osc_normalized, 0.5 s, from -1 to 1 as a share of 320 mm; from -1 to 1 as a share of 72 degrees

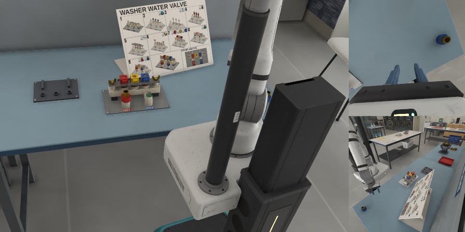R 340 -172 104, 1 1 -100, -58 -82 -1, 39. Base. Camera -607 564 893, 68 -34 -65, -38 -92 9

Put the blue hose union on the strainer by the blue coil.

[-0.073, -0.361, -0.078, -0.002, -0.002, 0.083, 0.29, 0.000, 0.000, 0.000]
